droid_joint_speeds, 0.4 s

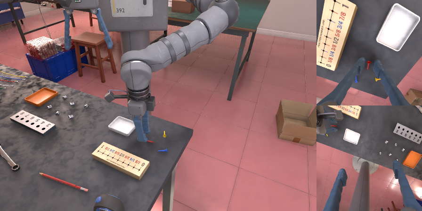R joints 95 40 -74 124 -123 130 -142, 393 -137 287, 0 0 -100, 0 -100 0, 124. L joints 86 14 -105 77 114 -89 166, 570 34 36, 1 4 -100, -96 27 0, 24. Camera 1103 52 562, -79 5 -61, 6 100 0

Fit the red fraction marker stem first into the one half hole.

[0.00, 0.00, 0.00, 0.00, 0.00, 0.00, 0.00, 0.00, -0.06, -0.02, -0.01, -0.05, -0.06, 0.05, -0.03, 0.80]
